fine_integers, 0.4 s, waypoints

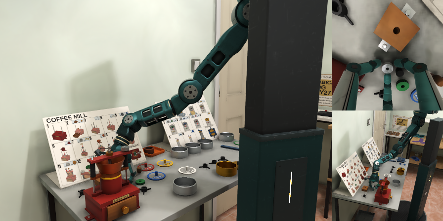R 208 467 17, 0 0 -100, 49 -87 0, 35, tips 0 -26 152, 23 13 152, -22 13 152. Base. Camera -766 576 481, 94 -29 -18, -30 -95 -2
20762,46729,1695,30354,7996,34,3546,0,-2618,15226,2270,1310,15221,-2226,1285,15224,0,0,0

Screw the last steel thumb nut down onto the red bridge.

20757,46750,1721,30354,7998,33,743,0,-1656,15181,1357,767,15131,-1305,773,15228,-20,0,4
